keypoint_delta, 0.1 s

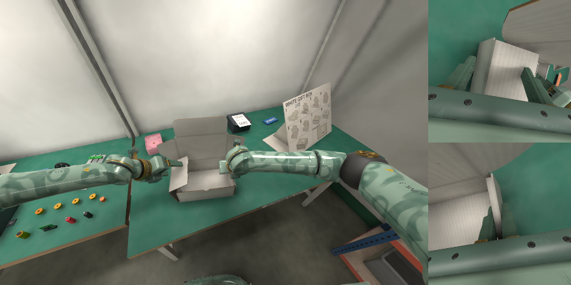R 68 530 367, -6 89 46, 99 0 13, 9. L -170 483 338, 48 71 52, 79 -61 11, 76. Base. Camera 586, 0 70 71, 100 0 0

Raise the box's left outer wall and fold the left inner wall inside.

R500503499503499501494499501 L531507503494508503488501502 B500500500
